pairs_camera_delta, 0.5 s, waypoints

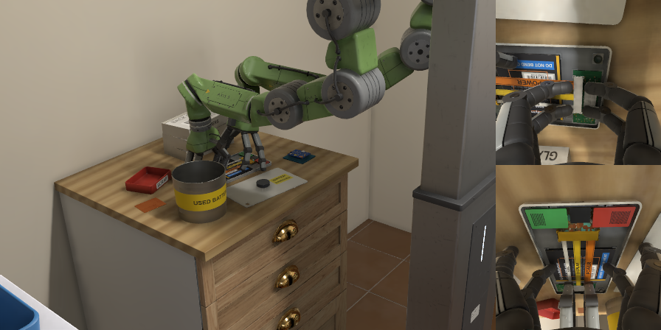R -30 -12 1757, -16 96 23, 65 28 -71, 126, tips 19 -89 138, 18 90 139, -18 46 148, -18 -45 148. L -106 31 1706, 12 88 46, -75 38 -53, 14, tips 19 15 130, 18 -15 130, -18 -15 130, -18 14 129. Base. Camera 1628, -6 -91 -41

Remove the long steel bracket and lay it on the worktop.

R: position x=+3 y=+15 z=+6 rotation rx=+1.2 ry=+0.6 rz=-0.9 grip=-1 thumb thumb_x=+0 thumb_y=+0 thumb_z=+0 index index_x=+0 index_y=+0 index_z=+0 middle middle_x=+0 middle_y=-2 middle_z=+2 ring ring_x=+0 ring_y=-4 ring_z=+0 | L: position x=+1 y=+6 z=+3 rotation rx=+0.0 ry=+0.2 rz=-0.6 grip=-9 thumb thumb_x=+0 thumb_y=-6 thumb_z=+1 index index_x=+0 index_y=+2 index_z=+0 middle middle_x=+0 middle_y=+2 middle_z=+0 ring ring_x=+0 ring_y=-6 ring_z=+1 | base forward=+0 left=+0 turn_left=+0.0
